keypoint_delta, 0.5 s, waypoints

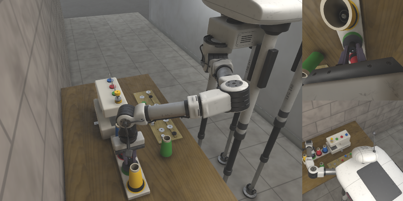R -83 703 577, -1 100 0, -94 -1 -33, 22. Base. Camera 775, 0 58 81, 100 0 0

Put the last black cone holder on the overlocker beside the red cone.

R500519500514499504486499494 B500500500
